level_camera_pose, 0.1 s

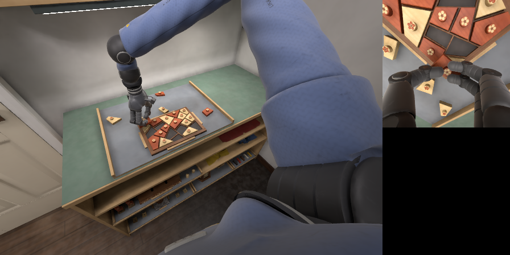R -242 533 557, -1 100 3, -28 2 -96, 7, tips 0 -17 158, 15 12 160, -15 13 160. Base. Camera 1433, 0 73 69, 100 0 0
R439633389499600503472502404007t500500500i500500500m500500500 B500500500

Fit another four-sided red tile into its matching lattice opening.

R445635381499600502495502400000t500501499i500499500m500497499
